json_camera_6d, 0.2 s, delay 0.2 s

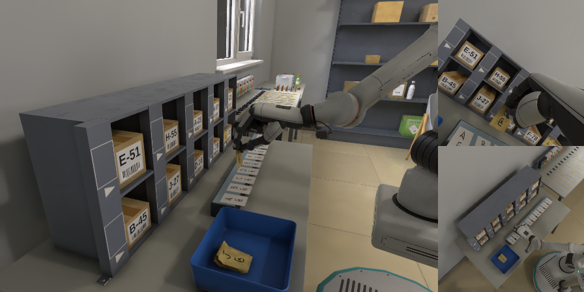R 69 0 792, -56 67 49, -75 -66 5, 0, tips 22 62 175, 33 78 177, 10 77 177, -15 61 79, -31 59 72. Base. Camera 485, 1 -93 -36
{"arm": {"position": [0.069, 0.000, 0.792], "rotation": [-0.352, 0.339, -0.872, -0.752, -0.657, 0.048], "gripper": 0.000, "thumb": [0.022, 0.062, 0.175], "index": [0.033, 0.078, 0.177], "middle": [0.010, 0.077, 0.177], "ring": [-0.015, 0.061, 0.079], "little": [-0.031, 0.059, 0.072]}, "base": [0.000, 0.000, 0.000]}

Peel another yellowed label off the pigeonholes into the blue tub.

{"arm": {"position": [0.063, 0.055, 0.708], "rotation": [-0.341, 0.333, -0.879, -0.808, -0.582, 0.094], "gripper": 0.000, "thumb": [0.025, 0.092, 0.161], "index": [0.030, 0.061, 0.171], "middle": [0.008, 0.060, 0.168], "ring": [-0.015, 0.061, 0.079], "little": [-0.030, 0.059, 0.073]}, "base": [0.000, 0.000, 0.000]}
